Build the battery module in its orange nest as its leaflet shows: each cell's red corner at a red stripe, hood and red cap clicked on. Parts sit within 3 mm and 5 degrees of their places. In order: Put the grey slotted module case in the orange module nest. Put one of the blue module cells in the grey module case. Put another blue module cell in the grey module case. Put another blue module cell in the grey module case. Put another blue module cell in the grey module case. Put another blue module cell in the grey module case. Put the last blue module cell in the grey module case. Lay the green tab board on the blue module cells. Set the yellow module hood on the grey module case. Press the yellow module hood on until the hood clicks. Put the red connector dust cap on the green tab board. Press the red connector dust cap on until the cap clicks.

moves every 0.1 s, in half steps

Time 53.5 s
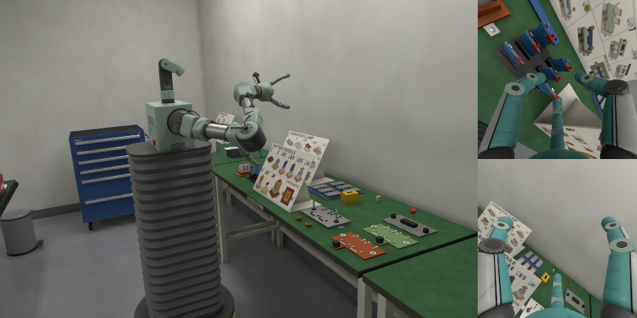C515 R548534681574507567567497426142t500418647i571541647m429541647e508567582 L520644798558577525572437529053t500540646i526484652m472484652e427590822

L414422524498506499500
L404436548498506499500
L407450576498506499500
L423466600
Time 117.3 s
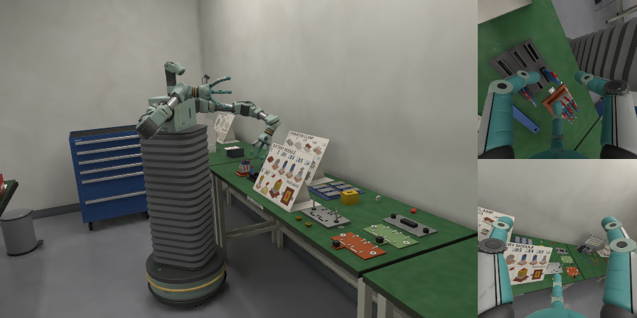C515 R485534721600507496496497400142t500418647i571541647m429541647e388567678 L521642815447582478426442464064t500540646i534480646m466480647e509573880

L481522540485506517500
L486512525491504510500
L492504512
hold
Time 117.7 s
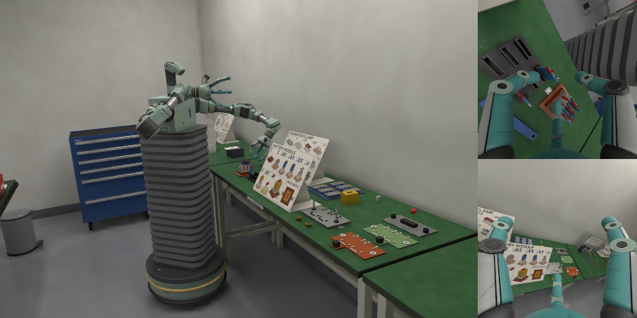C515 R485534721600507496496497400142t500418647i571541647m429541647e388567678 L519644819442577474429436469064t500540646i534480646m466480647e507577884

hold
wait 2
L491508499
L483520494
L474536489501502502500
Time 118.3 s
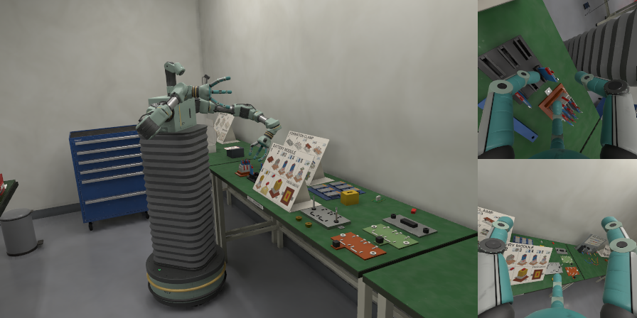C515 R485534721600507496496497400142t500418647i571541647m429541647e388567678 L518645818442577474429436469064t500540646i534480646m466480647e507578884

L469544486
L466546485
L465544488
L468538489
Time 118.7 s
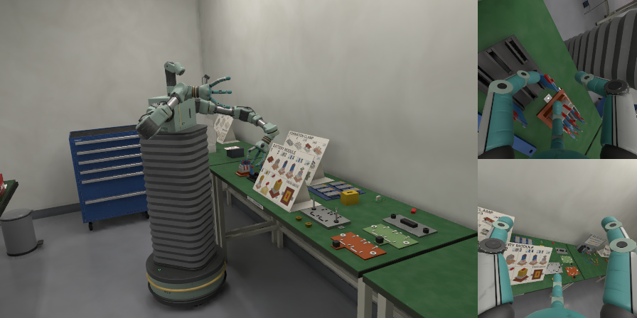C515 R485534721600507496496497400142t500418647i571541647m429541647e388567678 L514652816441577475430436470064t500540646i534480646m466480647e506583883

L473528491
L481516495
L491506499
hold
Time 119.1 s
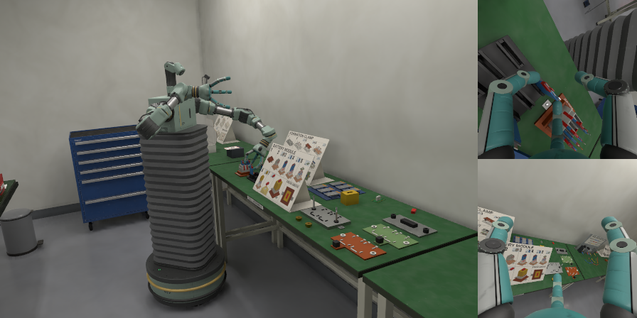C515 R485534721600507496496497400142t500418647i571541647m429541647e388567678 L510657814441577475429436470064t500540646i534480646m466480647e506586883

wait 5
L499498503
hold
hold
hold
Li497502501m504502500
Li498502501m502501501
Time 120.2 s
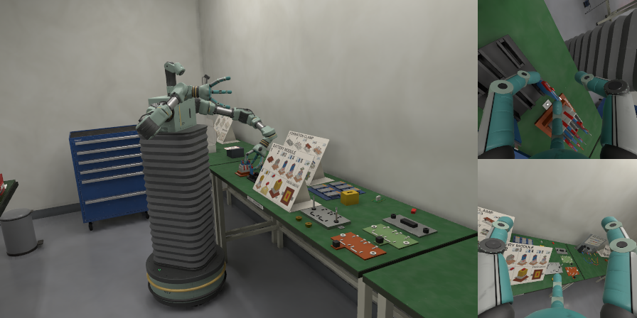C515 R485534721600507496496497400142t500418647i571541647m429541647e388567678 L510657815441577475429436470062t500540646i533481647m467481647e506586883

Li498502501m502501501
Li498501501m502502501
Li497501501
Lm502501501
Li498501501m503501501
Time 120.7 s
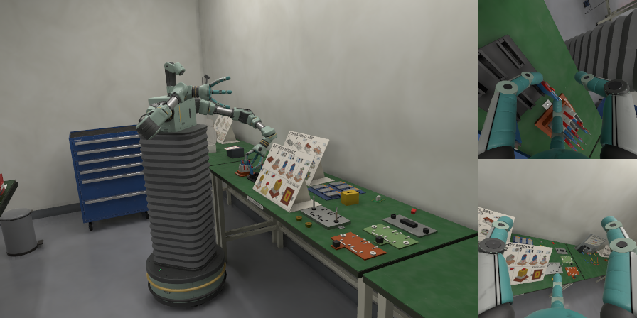C515 R485534721600507496496497400142t500418647i571541647m429541647e388567678 L510657815441577475429436470057t500540646i530482648m469483648e506586883

Li498502501
Li498502501
Li498502501m502502501
Li497501501m502502501
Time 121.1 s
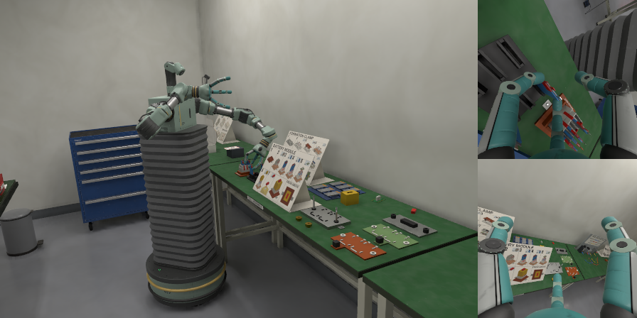C515 R485534721600507496496497400142t500418647i571541647m429541647e388567678 L510657815441577475429436470054t500540646i528484650m472484649e506586883

Li497501501m502502501
Lm503501501
Li497500501
L497488503m504500501
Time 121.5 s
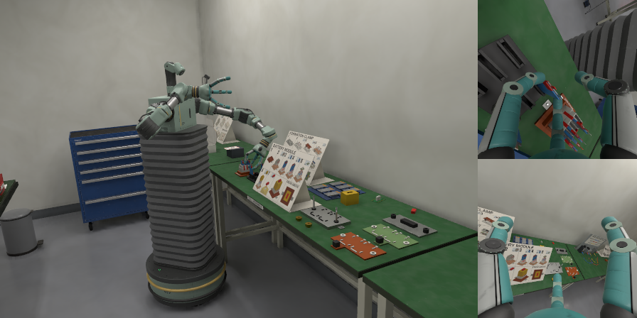C515 R485534721600507496496497400142t500418647i571541647m429541647e388567678 L510657815441577475429436470053t500540646i528485651m473485651e506586883

L497472503i496499500
L497452503i495500500m505499500
L499434503m506501499
L492422495
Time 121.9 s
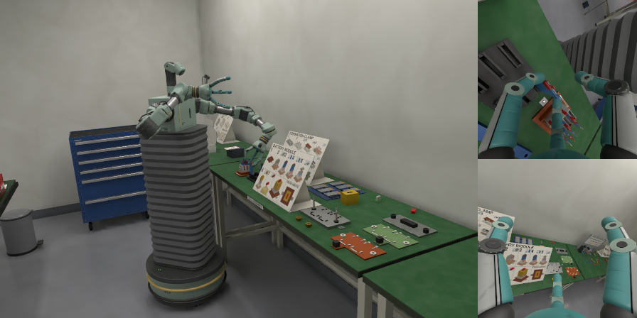C515 R485534721600507496496497400142t500418647i571541647m429541647e388567678 L510649815441577475429436470053t500540646i527483652m473484652e506582884

L476414481499498498500
L453414462497496497500
L432418447496494495500
L412428438495492493500
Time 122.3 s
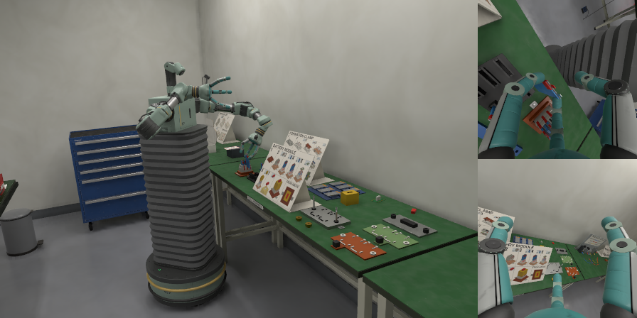C515 R485534721600507496496497400142t500418647i571541647m429541647e388567678 L503636808443578473429437469053t500540646i528483652m473484652e507575887

L398436434495492491500
L387450441495490491500
L378466451492490490500
L377484466492488490500
